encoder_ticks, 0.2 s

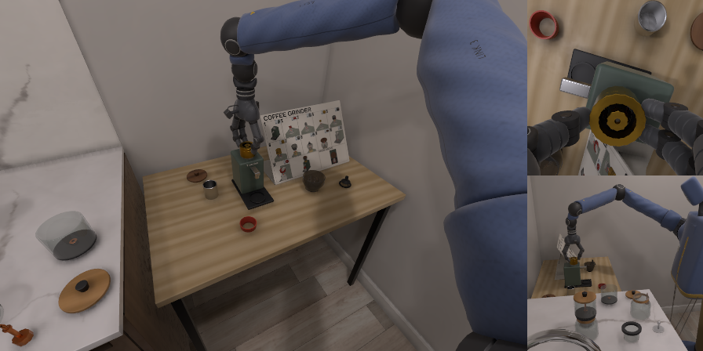R joints 119 28 -120 87 -75 26 125, 864 -194 214, 0 0 -100, 93 36 0, 51, tips 0 -37 177, 15 38 178, -15 36 178. Torso joints 565. Base. Head -17 37. Camera 140 -31 635, 76 -23 -61, -30 -96 0
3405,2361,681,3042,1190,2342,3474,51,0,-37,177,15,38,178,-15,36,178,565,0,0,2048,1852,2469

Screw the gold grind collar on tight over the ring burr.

3414,2357,667,3044,1201,2351,3490,55,0,-40,177,15,40,178,-15,38,178,564,0,0,2048,1853,2469
